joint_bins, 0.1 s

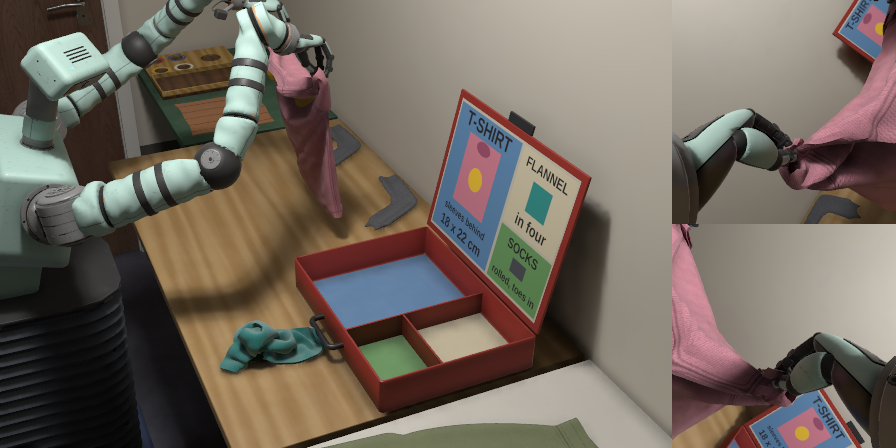R joints 114 46 -32 70 89 -109 55, 687 -141 1200, 34 0 -94, 91 28 32, 0, tips 10 33 105, 18 40 104, 3 44 105. L joints 119 49 -44 69 93 -100 55, 691 126 1203, 34 0 -94, -90 28 -33, 0, tips 13 -34 104, 17 -46 105, 3 -43 104. Torso joints 123. Base. Camera 49 -1792 1882, 32 80 -51, 92 -38 -2

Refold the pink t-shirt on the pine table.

126 128 128 129 125 131 127 0 128 128 128 128 128 128 128 128 128 126 129 128 129 125 131 128 0 128 128 128 128 128 128 128 128 128 128 128 128 128
